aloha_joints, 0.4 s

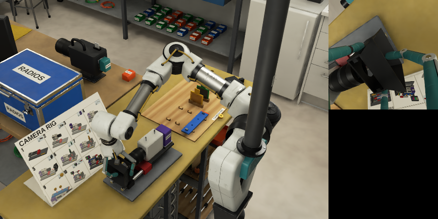R joints 108 6 -107 107 103 -79 71, 457 93 111, -1 -14 -99, 90 43 -7, 64, tips 0 -50 199, 10 6 193, -44 30 199. Torso joints 401. Base. Camera -286 839 1300, 44 -63 -64, -82 -58 1
[1.877, 0.109, -1.870, 1.875, 1.800, -1.376, 1.233, 0.36, 0.000, -0.050, 0.199, 0.010, 0.006, 0.193, -0.044, 0.030, 0.199, 0.401, 0.000, 0.000, 0.000]

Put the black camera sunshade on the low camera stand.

[1.884, 0.158, -1.876, 1.921, 1.793, -1.378, 1.229, 0.28, 0.001, -0.022, 0.196, 0.011, 0.006, 0.193, -0.018, -0.006, 0.191, 0.401, 0.000, 0.000, 0.000]
